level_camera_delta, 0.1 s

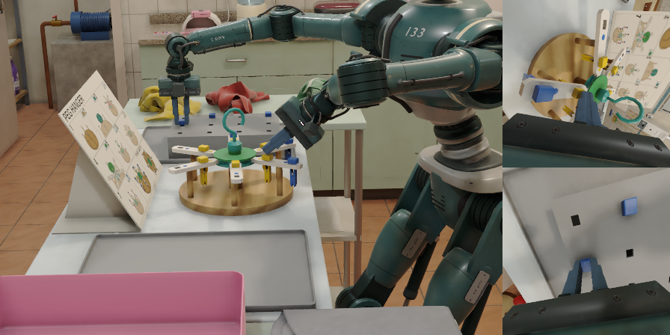R -210 614 2240, 0 100 2, 100 0 0, 17. L 23 568 1813, -74 65 19, -62 -76 17, 0. Base. Camera 697, -1 32 95, 100 3 0

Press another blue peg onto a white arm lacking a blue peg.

R500469500500500500483 L500500500500500500501 B500500500
